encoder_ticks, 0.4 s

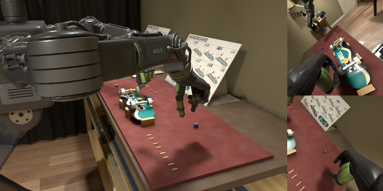R joints 122 72 -121 115 83 -51 26, 472 -294 131, 0 0 -100, 94 35 0, 20, tips 15 22 124, 15 72 126, 6 43 74, -10 40 66, -22 39 59. L joints 95 42 -99 99 115 -53 -40, 453 76 87, 0 1 -100, -3 100 1, 3, tips 17 -33 107, 19 -58 109, 7 -45 63, -10 -43 56, -22 -42 51. Torso joints 401. Base. Camera 136 -851 425, 31 88 -36, 94 -34 -1
3432,2870,666,3358,2989,1468,2339,20,15,22,124,15,72,126,6,43,74,-10,40,66,-22,39,59,3125,2521,919,3177,3361,1444,1593,3,17,-33,107,19,-58,109,7,-45,63,-10,-43,56,-22,-42,51,401,0,0,2048

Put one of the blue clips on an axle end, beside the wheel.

3432,2870,666,3358,2990,1468,2339,20,14,22,124,15,71,126,6,43,74,-10,40,65,-21,39,59,3116,2526,917,3183,3355,1455,1596,0,18,-38,104,20,-50,104,7,-45,63,-10,-43,56,-21,-41,52,401,0,0,2048
